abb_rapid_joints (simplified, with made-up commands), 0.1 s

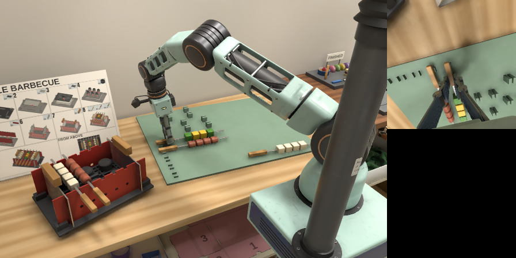R joints -31 65 -26 63 16 60 105, 631 151 879, -2 -18 -98, 100 -9 -1, 13. Torso joints 420. Base. Camera -366 534 1575, 76 -37 -53, -43 -90 1
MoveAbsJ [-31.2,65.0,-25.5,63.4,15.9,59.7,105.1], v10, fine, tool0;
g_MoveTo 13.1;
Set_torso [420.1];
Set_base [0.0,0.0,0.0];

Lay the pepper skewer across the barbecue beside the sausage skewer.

MoveAbsJ [-31.6,62.3,-26.1,63.8,15.2,62.0,105.0], v150, fine, tool0;
g_MoveTo 0.3;
Set_base [0.0,-0.2,0.0];
